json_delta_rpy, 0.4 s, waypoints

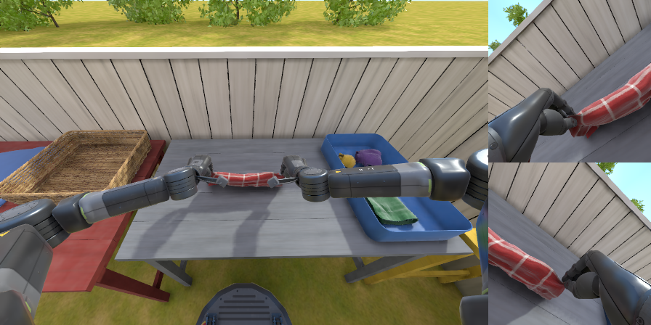R 513 -159 897, 34 1 -94, 94 4 34, 0, tips 14 46 123, 22 52 126, 4 47 124, -13 47 121, -28 49 109. L 515 137 898, 33 -2 -94, -94 5 -33, 0, tips 16 -43 125, 21 -56 127, 2 -48 125, -13 -47 121, -28 -49 110. Base. Head 0 43. Camera 96 0 1383, 70 0 -71, 0 -100 0

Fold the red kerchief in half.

{"right": {"position": {"x": -18.2, "y": 0.4, "z": -1.6}, "thumb": {"thumb_x": 5.9, "thumb_y": 30.9, "thumb_z": -17.4}, "index": {"index_x": -2.9, "index_y": -22.1, "index_z": -10.2}, "middle": {"middle_x": 0.8, "middle_y": -7.0, "middle_z": -4.0}, "ring": {"ring_x": 0.0, "ring_y": -0.1, "ring_z": 0.0}, "little": {"little_x": 0.1, "little_y": 0.0, "little_z": 0.0}}, "left": {"position": {"x": -18.9, "y": 0.2, "z": -2.3}, "rotation": {"roll": 0.0, "pitch": -0.5, "yaw": 0.0}, "thumb": {"thumb_x": 4.1, "thumb_y": -36.4, "thumb_z": -19.3}, "index": {"index_x": -1.9, "index_y": 24.6, "index_z": -11.1}, "middle": {"middle_x": 2.5, "middle_y": 9.1, "middle_z": -5.2}, "little": {"little_x": 0.1, "little_y": -0.4, "little_z": -0.4}}, "base": {"forward": 0.0, "left": -0.1, "turn_left": 0.0}}
